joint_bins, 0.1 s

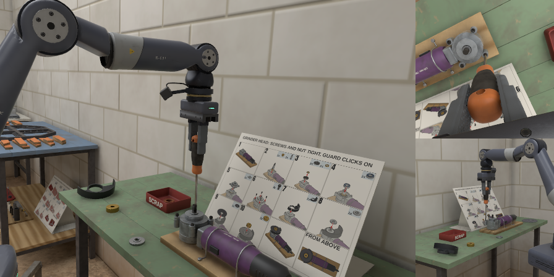R joints -15 38 51 0 91 0, 583 139 247, 1 0 -100, -26 96 -1, 31. Torso joints 453. Camera 348 -617 411, 32 93 -17, 95 -32 6

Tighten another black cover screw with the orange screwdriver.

128 128 128 128 128 161 0 128
